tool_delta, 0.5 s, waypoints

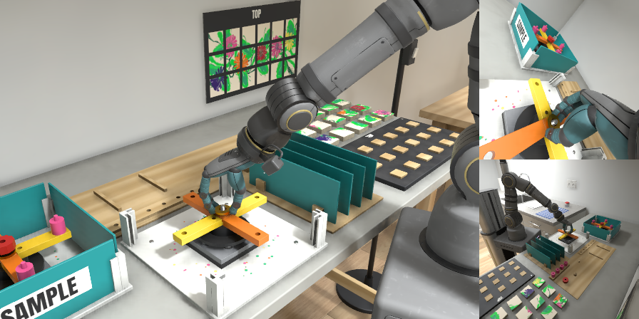R -30 407 659, 0 100 1, -96 0 27, 20, tips 13 22 104, 20 56 105, 5 55 106. Base. Camera 478, 0 43 90, 100 0 0

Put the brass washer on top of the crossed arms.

R500500500500500500508t500494500i500506500m500506500 B500500500
